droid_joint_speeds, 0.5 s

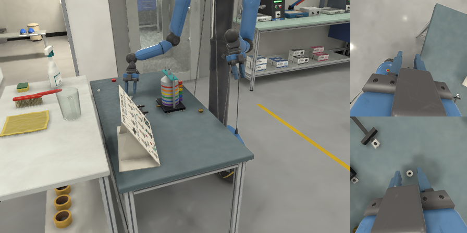R joints 43 9 71 21 -68 -61, 465 -467 46, 40 9 -91, 22 -98 0, 44. L joints -6 2 118 -21 -103 45, 486 255 254, 29 33 -90, 74 -67 -1, 34. Torso joints 807. Base. Camera 1976 510 822, -80 -35 -48, -39 92 -2

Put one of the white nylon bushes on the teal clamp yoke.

[-0.01, 0.05, -0.23, 0.03, 0.18, -0.07, 0.63, 0.00, 0.00, 0.00, 0.00, 0.00, 0.00, 0.64, 0.000, 0.000, 0.000, 0.000]
